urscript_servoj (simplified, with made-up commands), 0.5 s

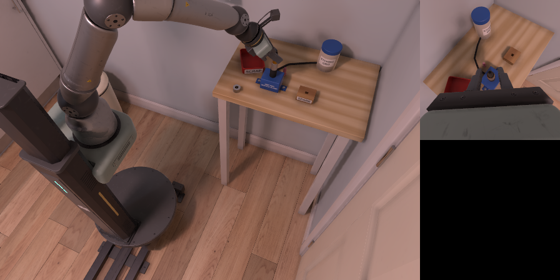R joints 80 27 37 104 -52 19 -136, 446 -493 145, 41 -50 -76, -77 -64 0, 36. Torso joints 456. Base. Camera -360 -642 890, 48 25 -84, 40 -92 -5
servoj([1.3889, 0.4761, 0.6472, 1.8122, -0.9115, 0.3336, -2.3819])
rq_move(172)
set_torso([0.456])
set_base([0.000, 0.000, 0.0000])

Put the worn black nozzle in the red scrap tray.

servoj([1.3879, 0.4755, 0.6457, 1.8128, -0.9119, 0.3329, -2.3811])
rq_move(255)
